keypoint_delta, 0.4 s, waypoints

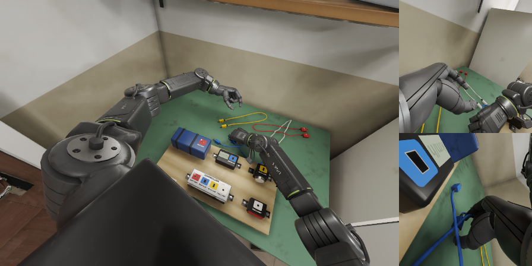R 177 619 416, 11 90 41, -80 -17 57, 22, tips 12 15 104, 13 64 105, 5 36 63, -8 34 55, -18 32 50. L 160 455 484, 40 50 -77, -91 9 -42, 15, tips 13 -20 105, 13 -59 105, 5 -36 62, -8 -34 55, -18 -33 49. Base. Head 40 53. Camera 635, 0 80 60, 100 0 0

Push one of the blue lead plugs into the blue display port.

R501476499503500497496499502t502498500i500497500m500500500r500500500l500500500 L500500500496500498504499502t500501500i500500500m500500500r500500499l500500500 B500500500
